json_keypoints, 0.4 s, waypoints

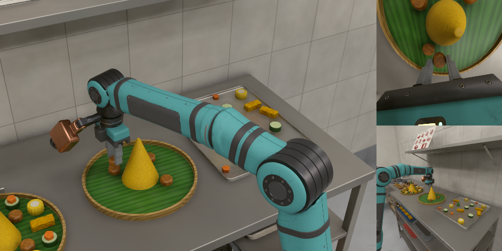R 705 325 94, 0 -1 -100, -97 -25 0, 30. Base. Camera -423 566 1023, 75 -31 -58, -37 -93 2
{"arm": {"points": [704.4, 325.8, 213.6, 729.0, 331.2, 93.7, 680.3, 318.5, 93.6]}, "base": [0.0, 0.0, 0.000]}

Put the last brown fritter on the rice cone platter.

{"arm": {"points": [625.8, 307.1, 179.7, 648.8, 315.7, 59.6, 602.1, 299.5, 59.7]}, "base": [-0.2, 0.1, 0.000]}
